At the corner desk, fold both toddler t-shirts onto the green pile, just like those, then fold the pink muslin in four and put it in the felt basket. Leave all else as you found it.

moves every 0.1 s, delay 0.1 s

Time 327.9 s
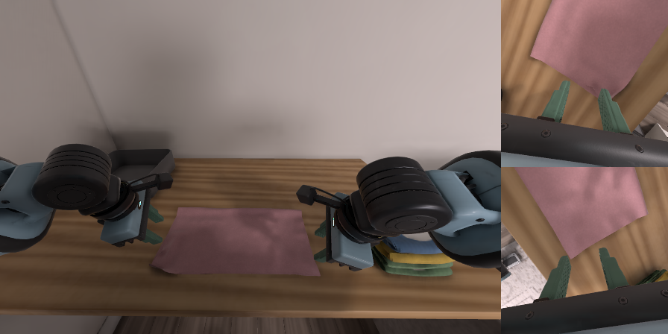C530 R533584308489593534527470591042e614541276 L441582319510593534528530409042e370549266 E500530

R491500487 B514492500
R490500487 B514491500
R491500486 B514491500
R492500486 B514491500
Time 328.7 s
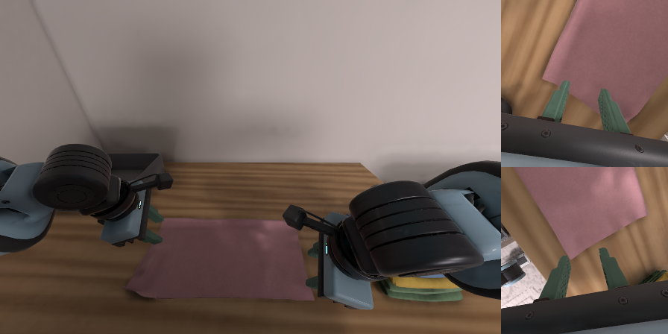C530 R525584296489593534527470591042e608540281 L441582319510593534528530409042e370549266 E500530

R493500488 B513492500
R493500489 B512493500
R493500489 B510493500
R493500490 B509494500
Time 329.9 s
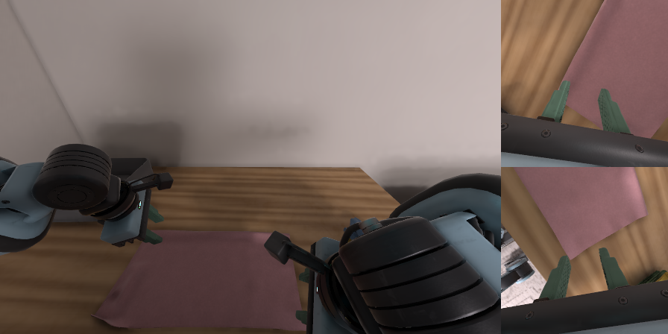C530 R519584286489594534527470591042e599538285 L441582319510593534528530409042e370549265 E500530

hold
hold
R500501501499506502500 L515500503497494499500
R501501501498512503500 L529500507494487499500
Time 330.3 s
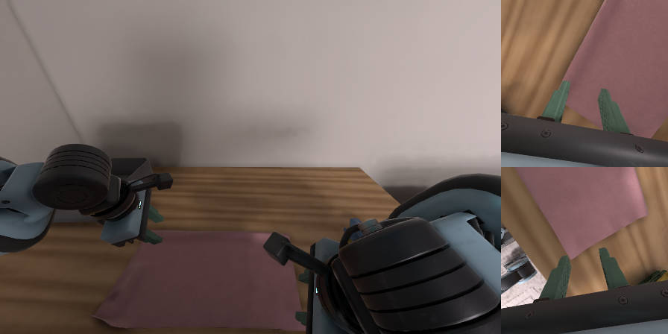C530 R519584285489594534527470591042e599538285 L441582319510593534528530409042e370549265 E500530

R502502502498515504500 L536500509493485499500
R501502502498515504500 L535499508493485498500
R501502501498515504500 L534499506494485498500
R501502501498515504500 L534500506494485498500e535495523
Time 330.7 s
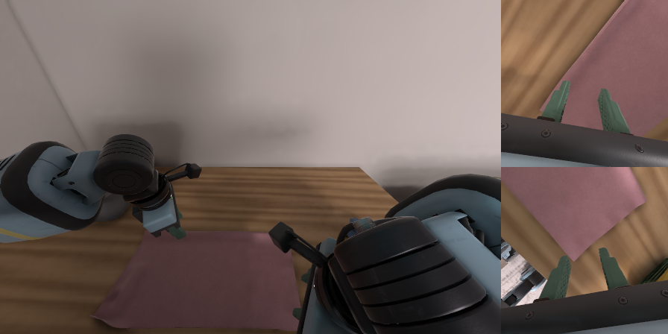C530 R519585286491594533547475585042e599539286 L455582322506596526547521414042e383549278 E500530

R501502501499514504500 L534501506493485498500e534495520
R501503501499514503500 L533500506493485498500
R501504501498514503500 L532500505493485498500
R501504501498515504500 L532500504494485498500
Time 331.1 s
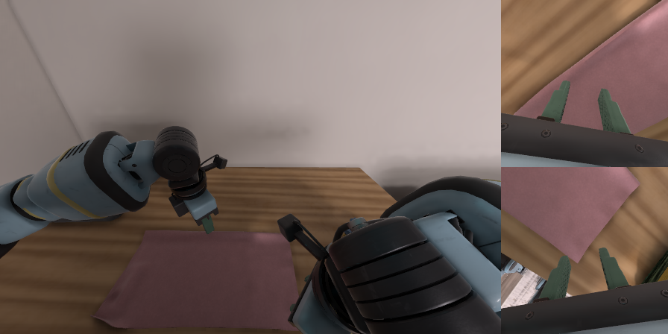C530 R520586287493594533565479573042e598541286 L469582325503598517566511425042e398547287 E500530

R501503501498515504500 L531500503494485498500
R500503501498514504500 L531500502494486498500
R500504501498514504500 L531501502495486499500
R501504501499513503500 L531502501497486500500e530496506
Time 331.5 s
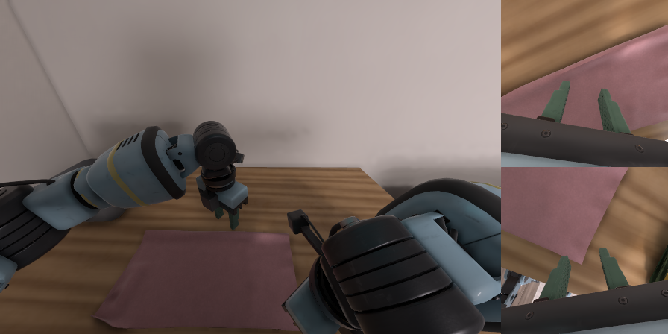C530 R520588287495595531583487555042e598543287 L485582327503600507582501443042e417547293 E500530

R501505501499513503500e499499500 L530504501498487500500
R501505501498513503500e499501500 L529506501498487500500
R501505501498513503500 L529507501497487501500
R501506501499512503500 L529509501497487501500
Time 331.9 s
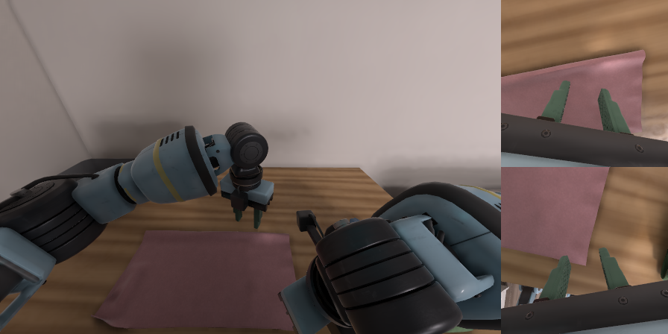C530 R520589288497595530591491540042e597544287 L496584327502600504591500459042e427546295 E500530

R501506501499512503500 L529510501498487500500
R500507501498513502500 L528512500498486500500
R500507501498513502500 L527513500498487500500
R501507500499513503500 L527513501498487500500
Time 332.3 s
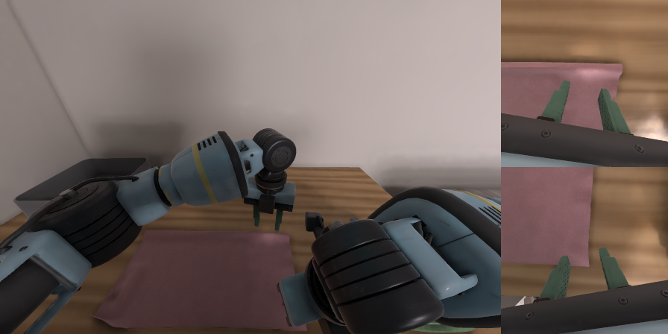C530 R521592288498596528597495522042e597546287 L509588327500600499598499478042e441548295 E500530

R501508500499513503500 L527513501498487501500
R501508501499512503500 L526513500498488501500
R501505501499507502500 L515508500499492500500
R500501500 L505503500
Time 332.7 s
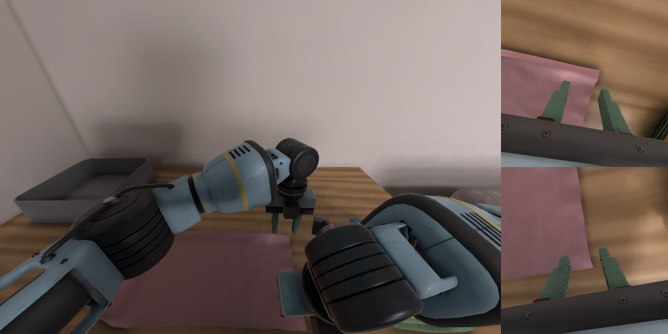C530 R521595288500596526600500503042e596549287 L521594327499600495600500497042e454550292 E500530

L500500500
hold
hold
hold
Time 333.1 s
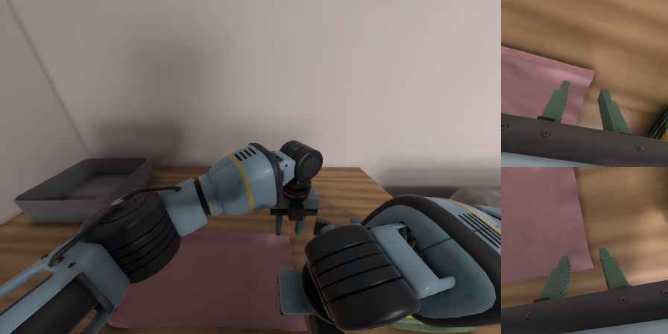C530 R521596288500597526600500501042e597549287 L522594327500600495600500500042e456550292 E500530

R500505501498500500500 L500504500
R500509501496500500500 L501509500
R501511501495500500500 L501511500e500502500
R501511501496500500500 L502510500501500500500
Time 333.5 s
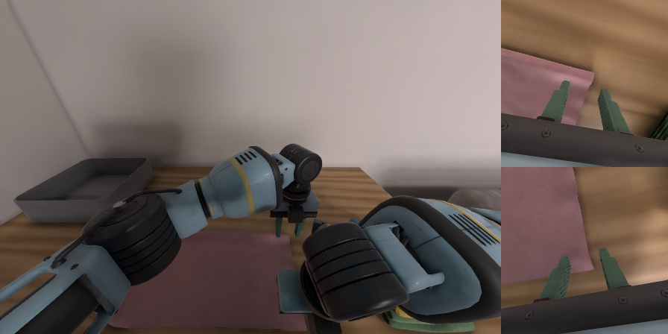C530 R521598288500598522600500501042e597551287 L522597327500600495600500500042e456551292 E500530

R500511502496500500500 L501510500
R500511502495500500500 L501511500
R500511501495500500500 L501511500
R501510501496500500500 L501510500501500500500
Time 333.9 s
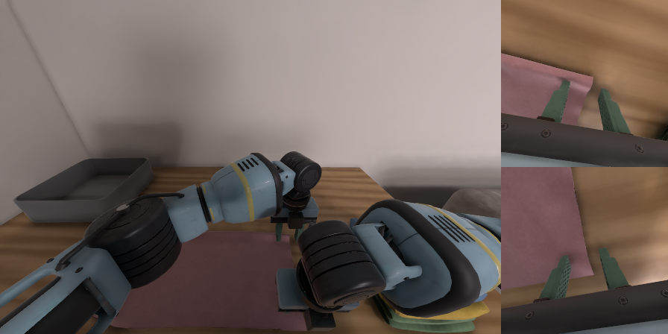C530 R521603289500599515600500501042e598554286 L523601328500600496600500500042e456553292 E500530

R500506501 L501506500
L500503500
hold
hold
R499503501500500499494 L498503500499500500494
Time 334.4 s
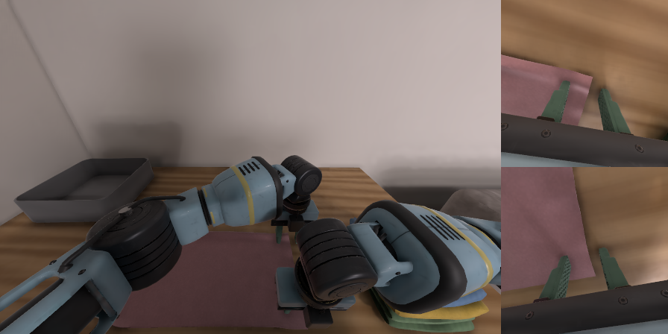C530 R521604289499599513600501501042e598556286 L523603328500600497600500500042e456554292 E500530

R497503501500500499488e495497503 L496503500499500500488
R495503501 L496503500
R496503500500500499494 L496503500500500499494
R496503500 L495503501
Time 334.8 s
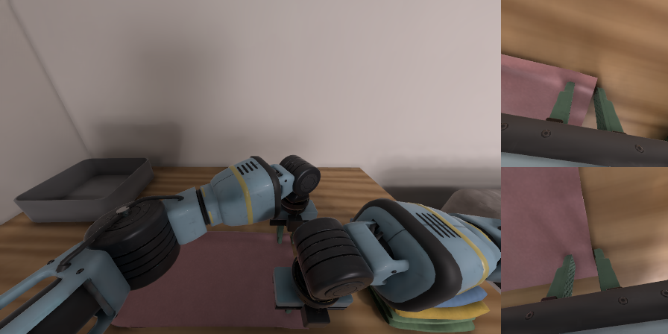C530 R519604289499599513600500501025e596555287 L521603327499600497600501500025e454554293 E500530

R497503500500500500492 L495503501500500500492
R497503500 L496504501499500500500
R497503500499500499495 L497504500499500500494
R497503500 L496504500
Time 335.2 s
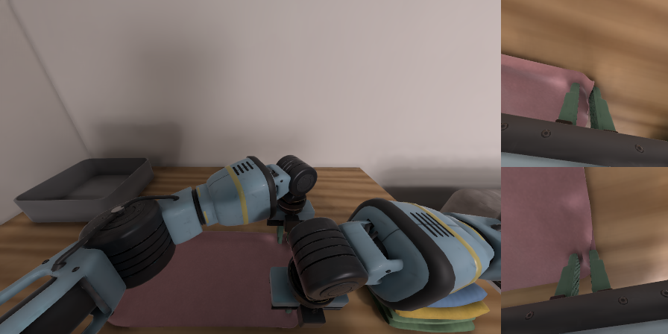C530 R518604289499599513600501501016e596555287 L520603328500600497600500500016e453554293 E500530

R498503500500500500496 L497504501500500500496
R498503500 L497504501
R499503500500501500504 L497504501
R499503500
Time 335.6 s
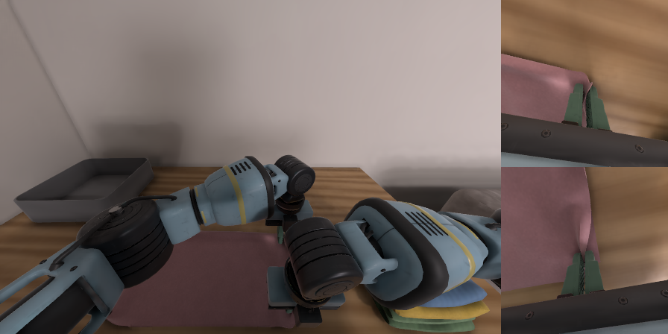C530 R517604290500599513600500501004e594555288 L519603327500600497600500500007e452555293 E500530

R499503500500500500495
hold
hold
R500503500 L498504501
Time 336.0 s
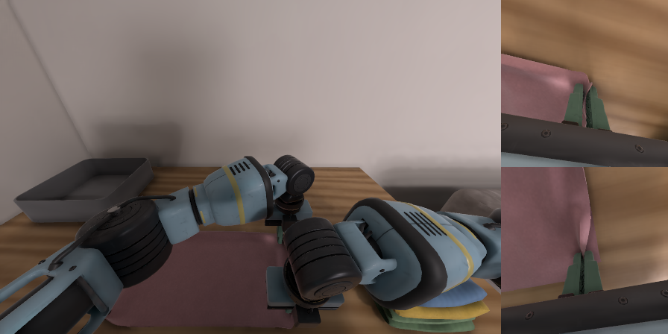C530 R517604290499599513600501500003e594555288 L519603327500600497600500500007e451555293 E500530

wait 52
R500499500499500499510 L499500500500500500503
R500496500499500499518 L500496500500500500516
R500496500 L500496500
R501496499499500500514 L501496499500500500514
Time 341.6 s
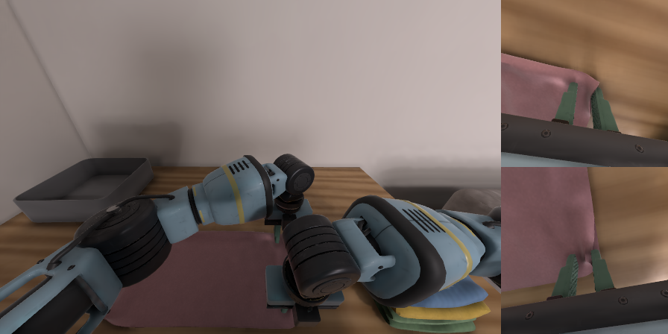C530 R517603289500599512600500500021e593554288 L519602327500600497600500500023e451554293 E500530

L501498498
R501499500498500500513 L501498498500500500512
R501499500498500500500
R501499499498500500513 L500499499500500500513
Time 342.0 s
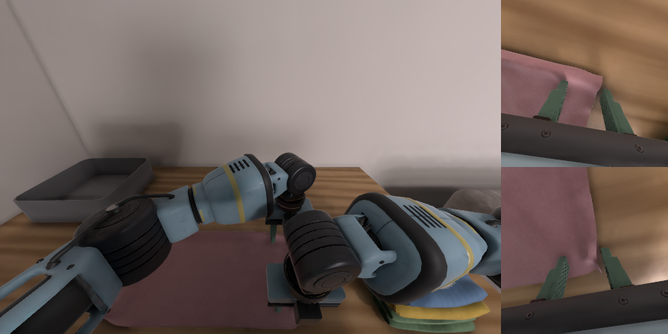C530 R517602289500600509600500500047e594554288 L519601326500600497600500500047e451554293 E500530

R501499499
R501500500498500500500
R501502500 L500502500
R500504500 L500504500
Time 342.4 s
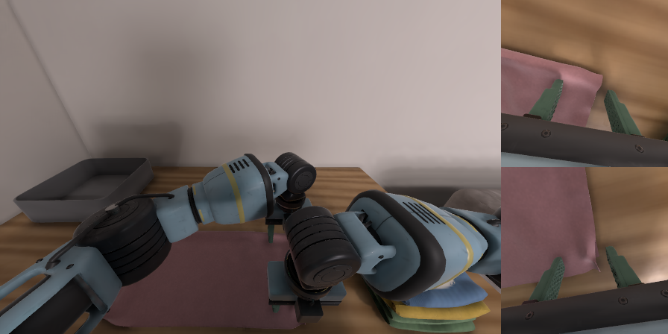C530 R518602289500600507600500500060e594554288 L519601326500600497600500500060e451554293 E500530

R500507500 L500507500
R500508500 L500508500
R500505500
hold
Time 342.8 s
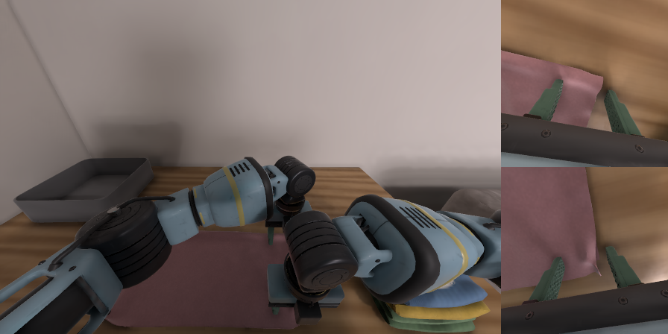C530 R518604289500600507600500500060e594555288 L519603326500600497600500500060e451555293 E500530

R500503500500500500500 L500503500
L500503500499500500500
hold
hold
R499503500500500499495 L499503500500500500495
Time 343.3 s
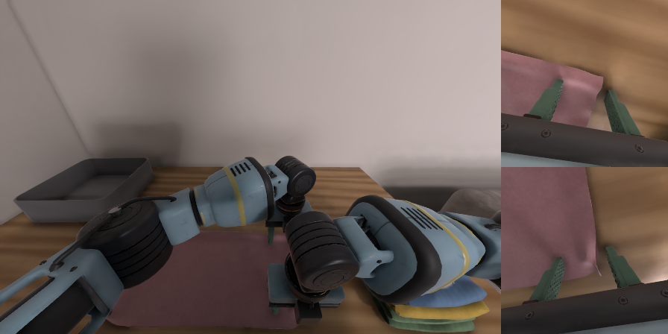C530 R518604289499600507600501500060e595556288 L519603326500600496600500500060e451555293 E500530

R498503500500500499490 L497503500500500500490
R497503500 L496503500
R498503500500500499492 L497503500500500499494
R497503500 L497503500
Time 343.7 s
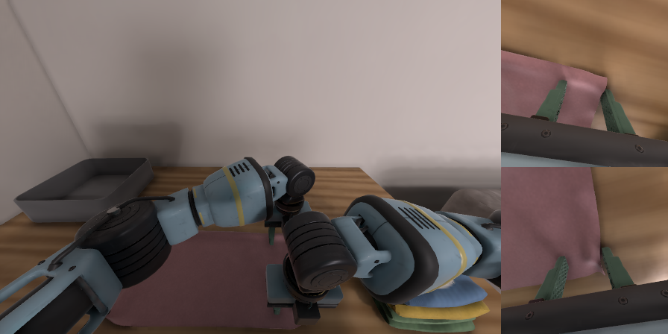C530 R517604289500600507600500500050e594556288 L519603326499600497600501500050e451555293 E500530

R497503500500500499496 L497503500499500499493
R497503500 L497503500
R497503500500500500495 L497503500499500500496
R497503500 L496503500
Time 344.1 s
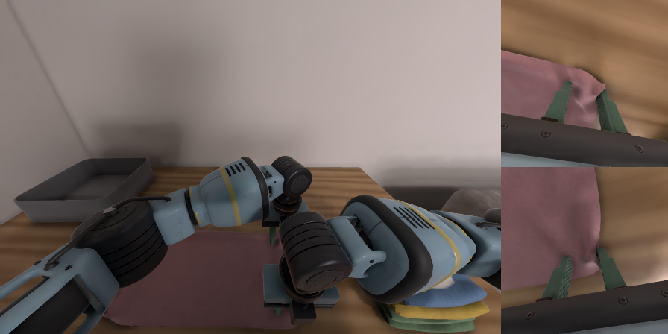C530 R516604289500600507600500500038e592556289 L517603326500600497600500500037e449556293 E500530

R497503500499500499495 L496503500500500500495
R496503500 L496503500
R497503500500500500495 L497503500500500500495
R497503500 L497503501
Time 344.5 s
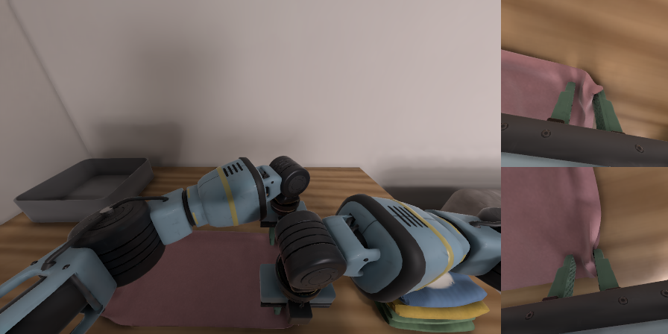C530 R514604289500600507600500500028e591556289 L516603326500600497600500500028e448556294 E500530

R497503500 L497503501
hold
hold
hold
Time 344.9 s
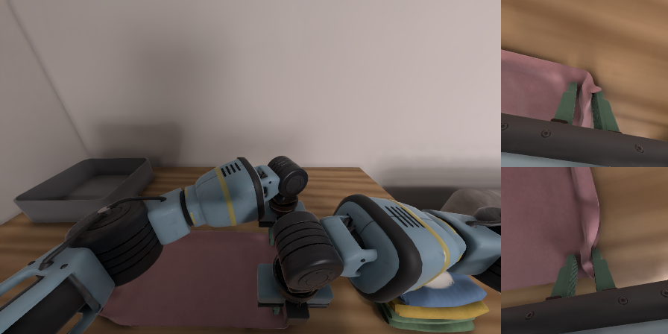C530 R513604289500600507600500500023e590556290 L515603326500600497600500500023e447556294 E500530

R498503500500500500490 L497503500499500500490
R496503500500500499490 L495503500499500500490e493499500
R495503500500500499492 L494503500500500500490
R496503500500500500493 L496504501500500500493
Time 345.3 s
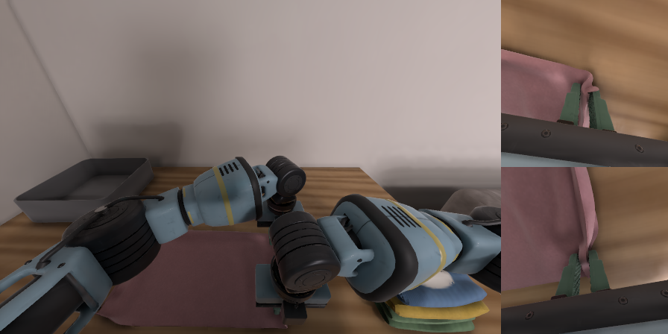C530 R512604289500600507600500500013e589556290 L514603326500600497600500500014e446556294 E500530

R497503500 L497504501500500500493
L497503501
hold
R499503499
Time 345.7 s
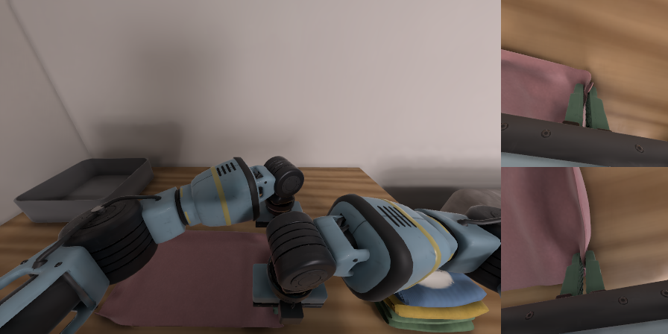C530 R511604289500600508600500500006e588556290 L513603326500600497600500500006e444555294 E500530

R499503499499499500490 L498504500499500500490
hold
hold
hold
R498497499501500500500 L497498501
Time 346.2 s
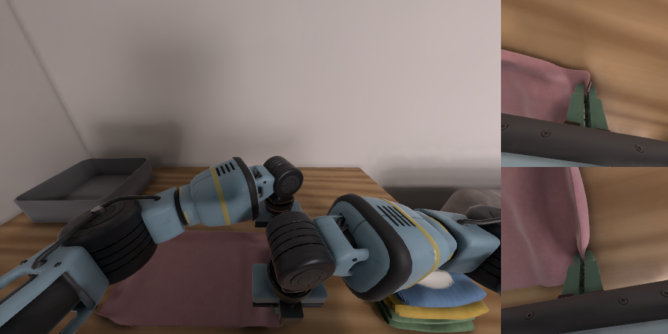C530 R511604289500600507600500500003e588556290 L513603326500600497600500500004e444556294 E500530

R495492500503500499500 L495493501499499500500
R493487500503500499500 L493488501499499499500
R492485500503500499500 L492485500499500498500
R490484500504500499500 L491484500498500498500
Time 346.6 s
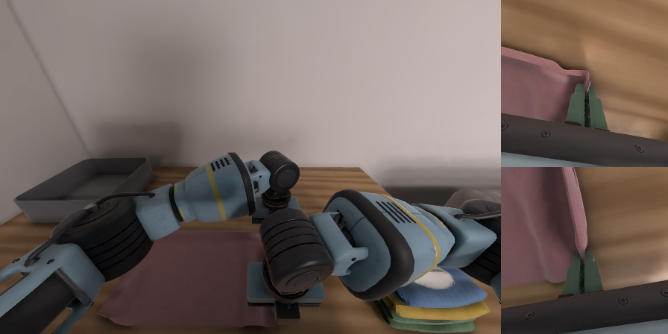C530 R509600289501599511600499500003e585554291 L511599326501600496600499500004e442554294 E500530

R489483500504500498500e483483505 L489484500
R488482500503500498500e484475505 L488483500499500499500
R487482500503500499500e483471503 L487482500499500499500
R484481500502500499500e481476503 L485481500499500499500
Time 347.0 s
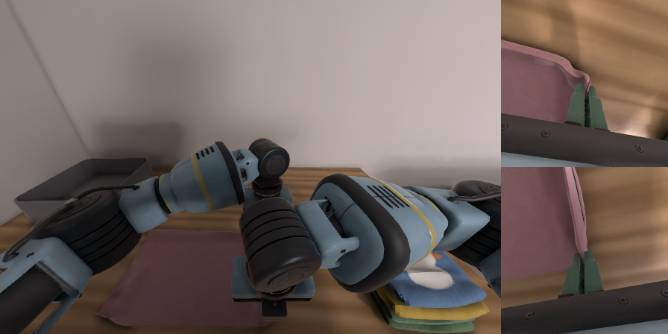C530 R504593289504599516600496500003e579546294 L506592326503600494600497500004e438552295 E500530

R481478500500500498500e478479503 L482477501500500498500
R479477500e475472501 L478477501499500498500e476487499
R476475500500500498500e473468498 L476476501499500498500e474479498
R475477499500500498500e471476498 L476477501500500498500e474482497
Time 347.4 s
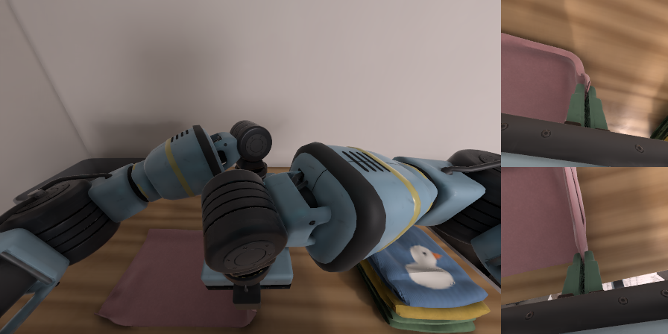C530 R495582289506598517600493500003e567531294 L496581326507600493600493500004e427545295 E500530

R475478500500500498500e471477496 L475478501500500498500e477487497
R476480500e474474494 L476480501500500498500e477486496
R477483500500500499500e476479493 L477483501e478483494
R477485500 L477485501e481488495
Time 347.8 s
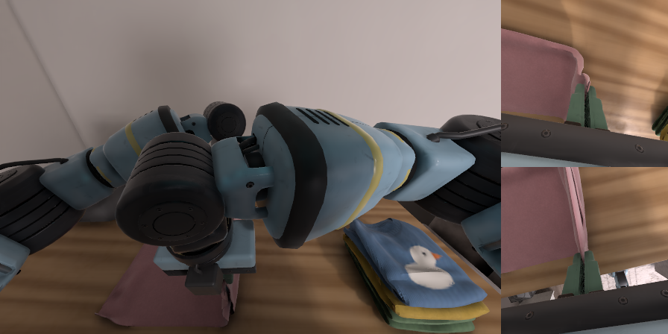C530 R485574289509598517600491500003e558524292 L487573327509599493600491500004e419540294 E500530

R477485500500500499500 L477485501499500499500e482493495
R478486500 L477487501e483494495
R479489500 L478488500500499499500e481491493
R486493500 L487492500e488492495
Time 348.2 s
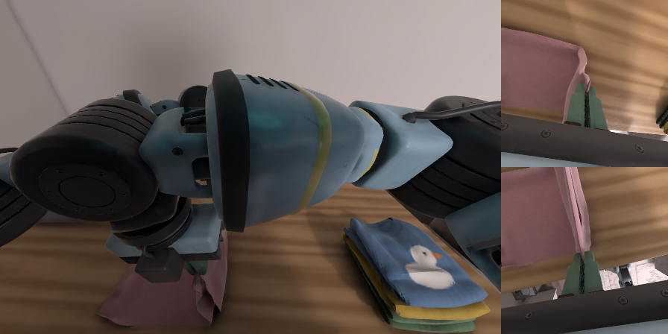C530 R475568289510598517599490499003e547519290 L477567327510599493599490500004e411536291 E500530

L496498500500500500500
hold
L501500501
hold
